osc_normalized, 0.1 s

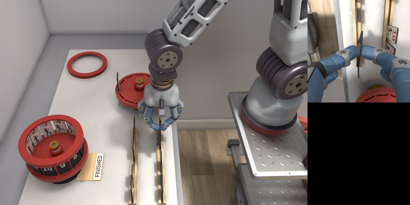R 643 83 175, 1 0 -100, 100 -2 1, 0, tips 19 -7 147, 18 9 146, -18 41 147, -18 -41 146. Base. Camera 677 619 807, -2 -70 -72, -100 3 0

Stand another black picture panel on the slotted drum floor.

[0.043, -0.088, 0.094, 0.000, -0.002, -0.036, 1.00, 0.000, 0.000, 0.000, 0.000, 0.000, 0.000, 0.000, 0.000, 0.000, 0.000, 0.000, 0.000, 0.000, 0.000, 0.000]
